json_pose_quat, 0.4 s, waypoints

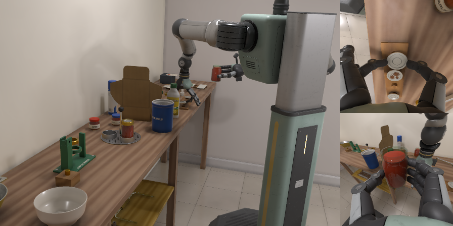R 454 -6 224, 30 93 -20, 95 -31 0, 47, tips 0 -34 144, 23 31 146, 0 31 146, -23 30 146. L 628 97 33, -1 0 -100, 67 74 0, 38, tips 0 30 129, 23 -93 137, 0 -26 130, -23 -94 136. Base. Camera -1095 1175 590, 83 -48 -29, -49 -87 4
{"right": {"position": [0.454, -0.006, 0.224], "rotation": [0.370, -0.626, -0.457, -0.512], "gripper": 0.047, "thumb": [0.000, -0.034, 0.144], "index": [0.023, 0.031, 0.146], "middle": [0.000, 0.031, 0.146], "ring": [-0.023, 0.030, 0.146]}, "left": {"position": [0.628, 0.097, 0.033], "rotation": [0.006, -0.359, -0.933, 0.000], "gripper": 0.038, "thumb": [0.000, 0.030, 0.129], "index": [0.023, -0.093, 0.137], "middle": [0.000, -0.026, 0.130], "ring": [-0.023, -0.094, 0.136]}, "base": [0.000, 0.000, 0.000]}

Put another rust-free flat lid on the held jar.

{"right": {"position": [0.454, -0.006, 0.225], "gripper": 0.033, "thumb": [0.000, -0.003, 0.134], "index": [0.023, 0.011, 0.141], "middle": [0.000, 0.013, 0.141], "ring": [-0.023, 0.013, 0.142]}, "left": {"position": [0.629, 0.097, 0.175], "rotation": [0.005, -0.359, -0.933, 0.000], "gripper": 0.035, "thumb": [0.000, 0.029, 0.128], "index": [0.023, -0.092, 0.137], "middle": [0.000, -0.024, 0.130]}}
